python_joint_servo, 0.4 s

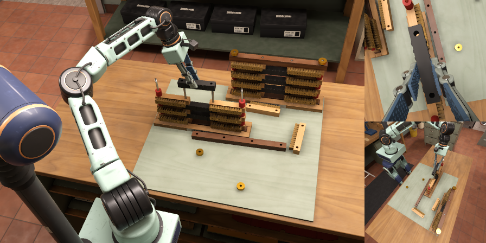R joints -47 66 -86 78 50 82 59, 600 -19 1105, 1 -31 -95, -100 -3 0, 23. Torso joints 429. Base. Camera -403 -382 2131, 60 26 -76, 27 -96 -11
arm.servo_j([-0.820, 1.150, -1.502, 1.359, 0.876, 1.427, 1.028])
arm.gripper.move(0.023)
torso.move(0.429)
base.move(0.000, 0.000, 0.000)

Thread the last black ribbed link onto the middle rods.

arm.servo_j([-0.785, 1.162, -1.490, 1.297, 0.880, 1.450, 1.074])
arm.gripper.move(0.000)
